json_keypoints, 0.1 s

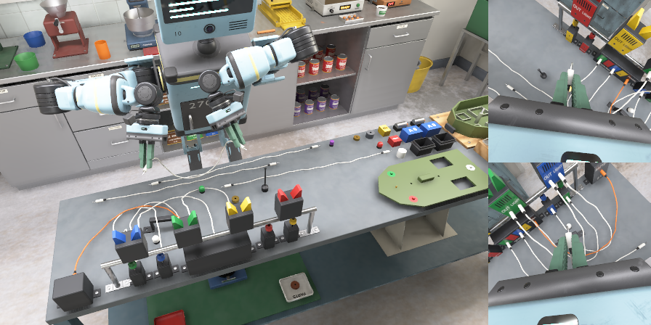R 475 -285 253, 55 -26 -79, -42 -91 1, 9. L 475 9 260, 56 26 -79, 42 -91 0, 9. Base. Camera 1267 -195 952, -70 19 -69, 29 96 -3
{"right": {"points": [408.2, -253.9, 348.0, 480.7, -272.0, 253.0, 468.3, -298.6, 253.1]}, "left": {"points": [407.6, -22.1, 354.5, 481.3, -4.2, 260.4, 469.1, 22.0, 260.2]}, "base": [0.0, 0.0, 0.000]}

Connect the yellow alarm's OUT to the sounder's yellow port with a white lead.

{"right": {"points": [426.3, -216.6, 328.4, 499.2, -229.5, 233.3, 493.2, -248.5, 233.4]}, "left": {"points": [426.1, -34.4, 345.0, 500.1, -22.2, 250.8, 494.2, -3.1, 250.8]}, "base": [0.1, 0.0, 0.000]}
